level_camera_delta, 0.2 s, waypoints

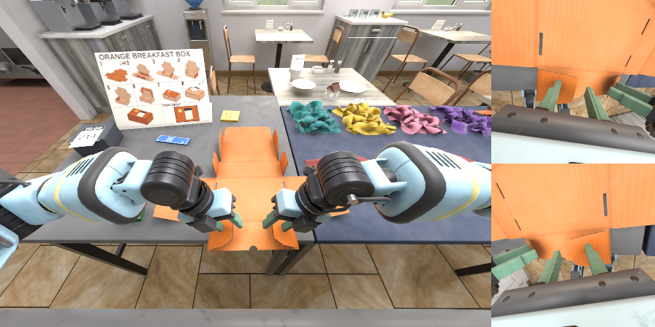R 77 411 163, -40 92 -1, 92 40 2, 45. L -42 410 163, 40 92 -1, 92 -40 0, 46. Base. Head 0 48. Camera 454, 0 74 67, 100 0 0

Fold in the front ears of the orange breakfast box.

R502514500500500498501 L498514501500500502501 E501500
